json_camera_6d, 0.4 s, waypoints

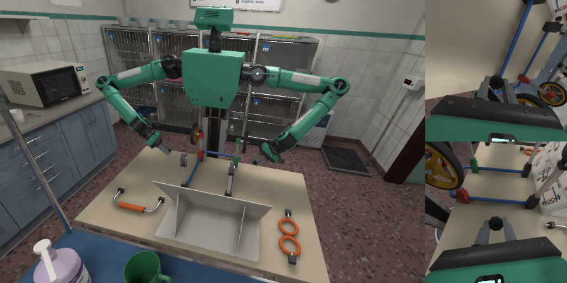R -244 54 1076, 69 67 26, -1 37 -93, 29. L 236 113 1088, -66 55 50, -74 -58 -34, 29. Base. Camera 761, 5 -85 -52
{"right": {"position": [-0.244, 0.054, 1.076], "rotation": [0.722, -0.639, -0.265, -0.012, 0.372, -0.928], "gripper": 0.029}, "left": {"position": [0.236, 0.113, 1.088], "rotation": [-0.106, 0.595, -0.796, -0.741, -0.581, -0.336], "gripper": 0.029}, "base": [0.000, 0.000, 0.000]}

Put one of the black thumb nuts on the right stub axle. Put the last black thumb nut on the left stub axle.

{"right": {"position": [-0.221, -0.011, 1.129], "rotation": [0.388, -0.806, -0.447, -0.163, 0.418, -0.894], "gripper": 0.000}, "left": {"position": [0.242, 0.075, 1.095], "rotation": [-0.024, 0.794, -0.608, -0.495, -0.538, -0.683], "gripper": 0.000}, "base": [0.000, 0.000, 0.000]}
